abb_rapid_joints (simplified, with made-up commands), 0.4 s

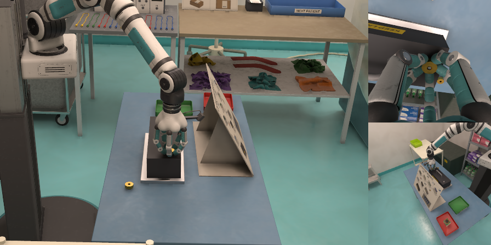R joints 51 53 76 0 51 91, 467 -501 932, 0 1 -100, -79 -61 0, 21, tips 0 -19 146, 17 -5 147, 11 15 146, -11 15 147, -18 -5 146. Torso joints 760. Base. Camera 204 -1991 1802, 18 87 -45, 98 -18 4
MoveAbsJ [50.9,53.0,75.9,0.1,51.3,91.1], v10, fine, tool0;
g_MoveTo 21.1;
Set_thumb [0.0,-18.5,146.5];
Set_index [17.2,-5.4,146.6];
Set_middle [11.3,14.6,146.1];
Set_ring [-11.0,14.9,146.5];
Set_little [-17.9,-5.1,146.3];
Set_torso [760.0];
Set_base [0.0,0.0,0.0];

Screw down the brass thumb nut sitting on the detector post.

MoveAbsJ [50.9,52.8,76.2,0.4,51.2,140.3], v10, fine, tool0;
g_MoveTo 6.4;
Set_thumb [0.0,3.7,133.2];
Set_index [-10.9,4.1,126.6];
Set_middle [-7.7,-6.4,126.1];
Set_ring [6.5,-9.0,126.0];
Set_little [12.0,-0.5,126.3];
